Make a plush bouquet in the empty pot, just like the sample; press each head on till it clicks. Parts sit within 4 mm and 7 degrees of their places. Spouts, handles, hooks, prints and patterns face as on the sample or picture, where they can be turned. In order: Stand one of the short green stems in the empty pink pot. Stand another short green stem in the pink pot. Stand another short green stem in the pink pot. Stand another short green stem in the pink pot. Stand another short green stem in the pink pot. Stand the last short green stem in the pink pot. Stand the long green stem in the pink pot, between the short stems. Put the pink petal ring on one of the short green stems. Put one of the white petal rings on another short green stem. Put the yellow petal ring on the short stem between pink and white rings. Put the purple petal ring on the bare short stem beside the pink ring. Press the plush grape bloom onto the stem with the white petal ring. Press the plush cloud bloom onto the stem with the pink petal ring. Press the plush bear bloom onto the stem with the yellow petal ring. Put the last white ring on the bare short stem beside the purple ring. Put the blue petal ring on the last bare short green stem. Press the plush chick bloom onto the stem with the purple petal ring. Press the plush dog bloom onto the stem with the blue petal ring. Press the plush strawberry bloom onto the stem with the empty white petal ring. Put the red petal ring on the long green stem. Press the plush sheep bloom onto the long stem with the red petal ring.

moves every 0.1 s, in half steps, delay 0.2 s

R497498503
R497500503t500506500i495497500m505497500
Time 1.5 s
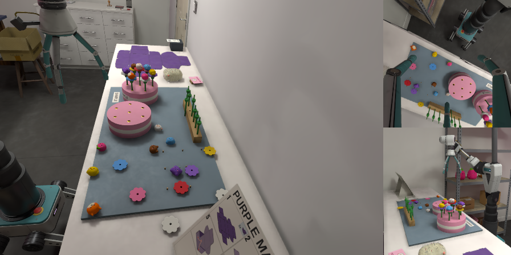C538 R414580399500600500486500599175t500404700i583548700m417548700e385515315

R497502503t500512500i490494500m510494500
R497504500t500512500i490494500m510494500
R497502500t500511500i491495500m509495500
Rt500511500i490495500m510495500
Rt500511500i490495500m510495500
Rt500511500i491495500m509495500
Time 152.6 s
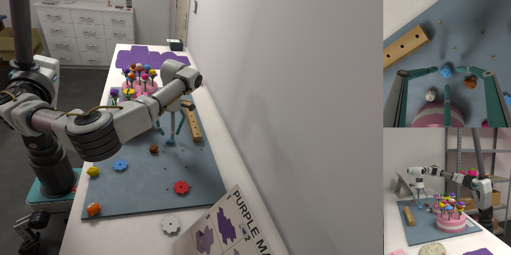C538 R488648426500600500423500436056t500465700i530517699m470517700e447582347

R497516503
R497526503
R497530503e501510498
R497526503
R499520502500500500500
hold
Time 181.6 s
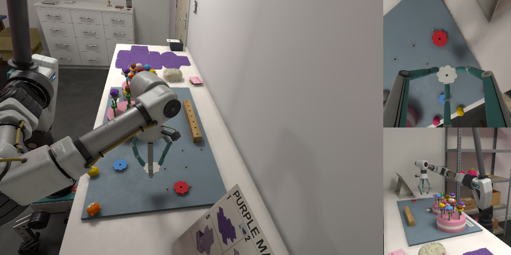C538 R474635376501600500425501434050t500468700i527516700m473516699e417587314

R435454615502454501500e543462542
R435452615502454501500e546460548
R436454613500456500500
R438452614500458500500m501500500
R437452616500462500500
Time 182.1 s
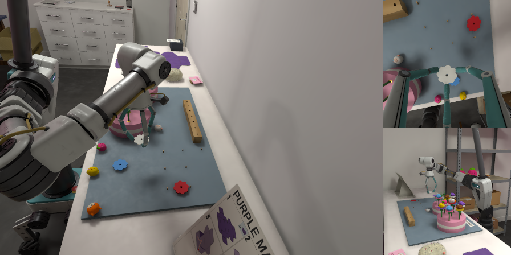C538 R461626400500600500451500413050t500468700i527516700m473515700e427578324

R437452616502466501500
R436458613502472501500e544452579
R439462607502478501500e537452579
R446474592502486501500
R458490574
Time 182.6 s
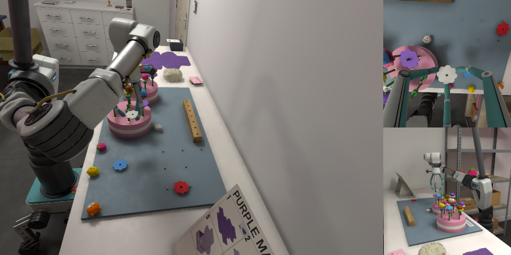C538 R447616426500600500476500403050t500468700i527516700m473516700e438567341

R474502548
R484504526
R492500509
hold
hold
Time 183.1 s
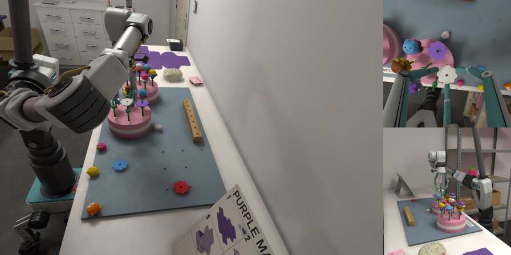C538 R442615436500600500479500402050t500468700i527516700m473516700e441563350

hold
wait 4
R496500502
hold
hold
hold
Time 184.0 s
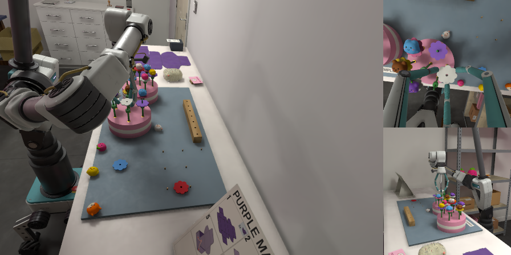C538 R442615436500600500479500402050t500468700i527516700m473516700e441564349

R497498500498502499500
R497500500498504499500
R497506500
R497514500500504500500
R499526502
R499534502
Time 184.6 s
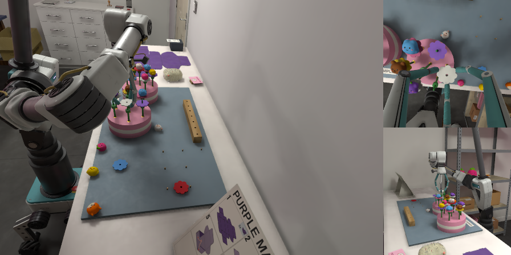C538 R441617435500600500477500403050t500468700i527516700m473516700e441564349

R499530502
R496520502
R496510502
hold
R499500502
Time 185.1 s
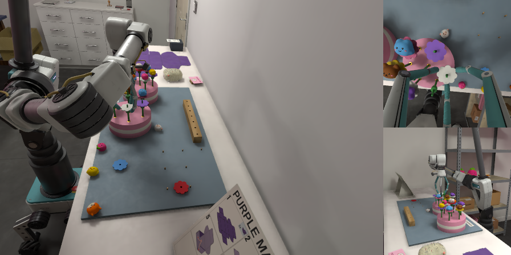C538 R441622435500600500477500403050t500468700i527516700m473516700e442566349

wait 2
Rt500501500i500499500
Rt500501500i499500500
Rt500499500i501501500m499501500
Rt500498500i502501500m498501500
Rt500497500i503501500m497502500
Rt500495500i504502500m496502500
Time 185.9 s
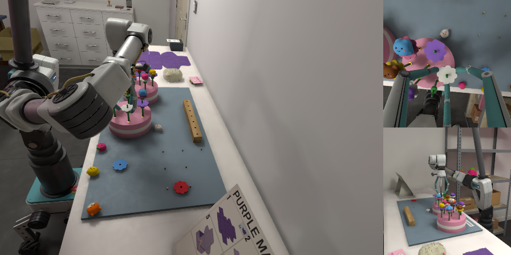C538 R442622435500600500477500403052t500467700i528517700m472516700e442567349

Rt500491500i508504500m492504500
hold
hold
hold
hold
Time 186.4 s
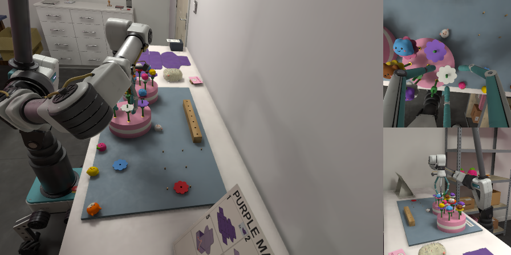C538 R442622435500600500477500403071t500458700i536521700m464521700e442567349

hold
R497488503
R497472503
R497448503e490480500
R496424502e486470501
R496418502e485466506
R496424502
R499448502
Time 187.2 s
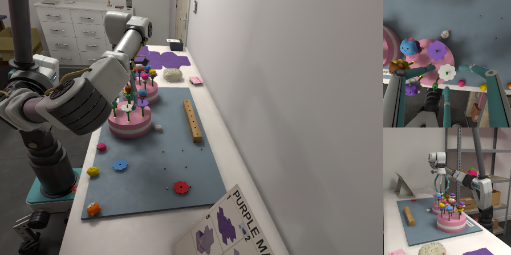C538 R442614435500600500476500403071t500458700i536521700m464521700e441562350

R499470502
hold
hold
hold
hold
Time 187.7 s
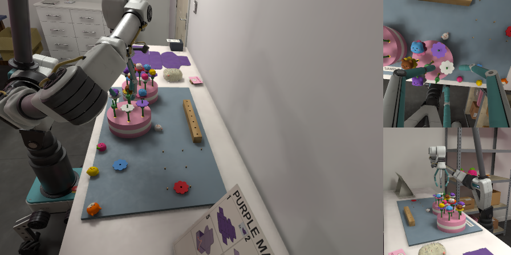C538 R442605435500600500477500403071t500458700i536521700m464521700e440559351

B497502500
B487507500
B474515500
B461523501
B453528501
B448530501
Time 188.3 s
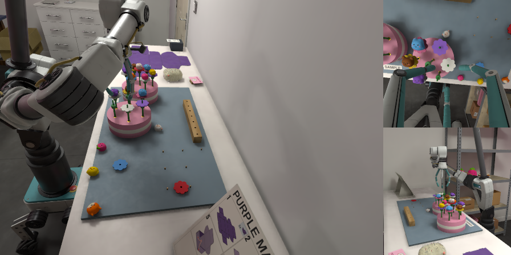C538 R435606437500600501477500403071t500458700i536521700m464521700e430559355

B449529501
B455525501
B465519500
B478511500
hold
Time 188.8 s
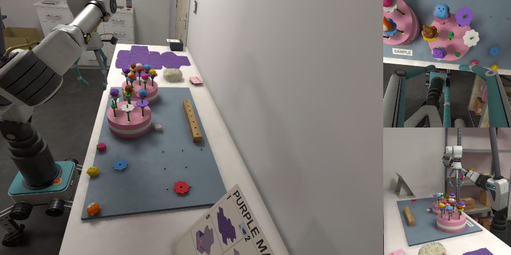C538 R405605450500600500477500403071t500458700i536521700m464521700e404559364

hold
hold
hold
hold
hold
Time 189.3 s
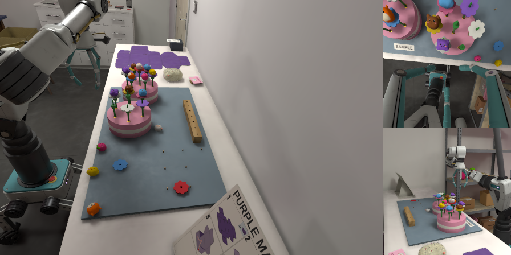C538 R404605448500600500477500403071t500458700i536521700m464521700e402560364

hold
hold
hold
hold
R508508484t500504500i496498500m504498500
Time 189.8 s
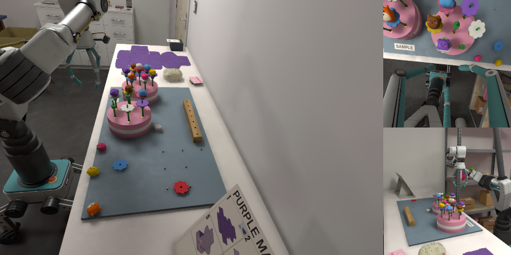C538 R404605449500600500477500403071t500458700i536521700m464521700e402559365

R522520464t500506499i493496499m507496499
R540534435500502500500t500518496i479487495m521488495
R552544416t500503499i497498499m503498499
R561550405500504500500t500497501i505503501m495503501e468560415
R562552401498506499500
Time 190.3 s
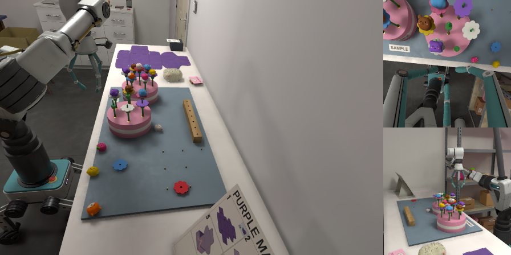C538 R409610441500600500476500403039t500471697i522512697m478512697e400565357

R564552400498506499500
R564552400498506499500
R565554401498506499500
R565554401498506499500
R565554401498506499500e459544446
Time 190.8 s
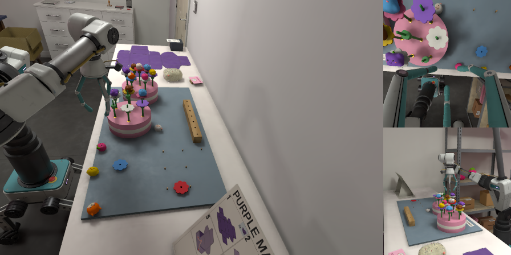C538 R423622419500600500472500404061t500463699i532519699m468518699e393577341

R562554401498506499500
R561556403498506499500
R560564407498506499500
R554578418
R544588430
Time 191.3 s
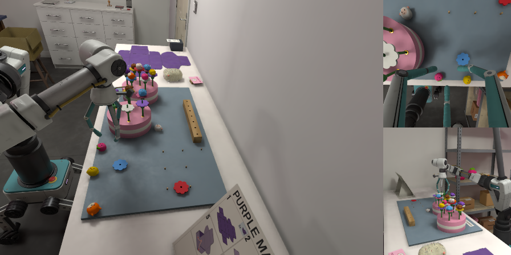C538 R436634398499600500468500405061t500463699i532519699m468518699e384586331

R528584453500502497500
R516572474
R505546491
hold
hold
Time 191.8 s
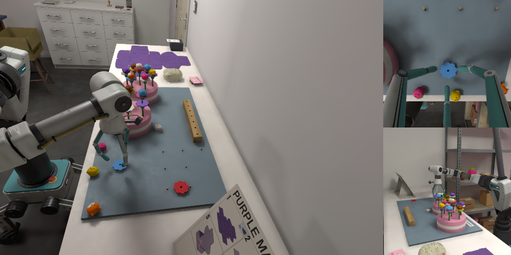C538 R443650388500600500467500406061t500463699i532519699m468518699e380593327

R499496502500500500500
R499496502
hold
hold
R497508503
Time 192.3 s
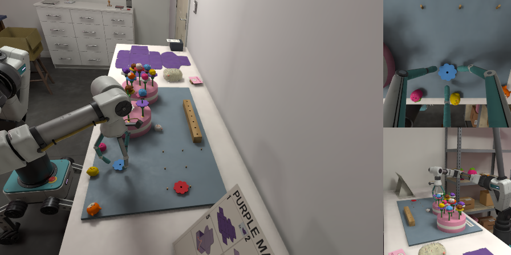C538 R443651388500600500467500406061t500463699i532519699m468518699e380594327

R496520502500498500500
R497526500
R497524500e495504496
R497514500e497502497
Re497500497
hold
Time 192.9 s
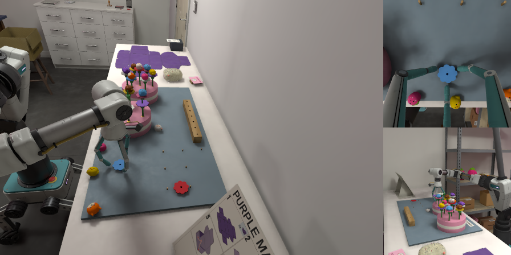C538 R443656388500600500468500405061t500463699i532519699m468518699e380595327

hold
hold
hold
Rt500505500i496498500m504498500
hold
Ri496498500
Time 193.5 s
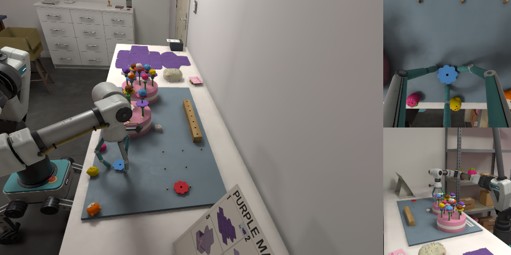C538 R443656388500600500468500405061t500463699i532519699m468518699e379594326

hold
Rt500502500i498499500m501499500
hold
Rm501499500
Ri498498500m502499500
